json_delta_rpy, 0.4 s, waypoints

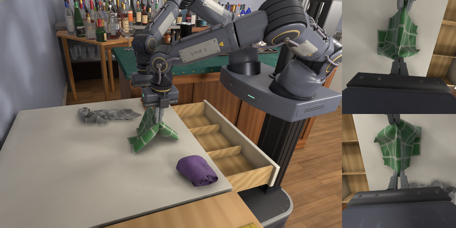R 585 -75 902, 1 15 -99, 100 -3 0, 7. L 590 55 902, 0 -16 -99, -100 4 0, 2. Base. Camera 837 680 1301, -37 -79 -49, -91 41 4

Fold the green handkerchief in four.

{"right": {"position": {"x": -30.2, "y": -2.6, "z": 42.4}, "rotation": {"roll": -0.1, "pitch": 0.1, "yaw": -0.8}, "grip": 0.04}, "left": {"position": {"x": -27.8, "y": -2.3, "z": 41.9}, "rotation": {"roll": 0.0, "pitch": 0.0, "yaw": -0.8}, "grip": 0.00}, "base": {"forward": -0.1, "left": 0.0, "turn_left": 0.0}}
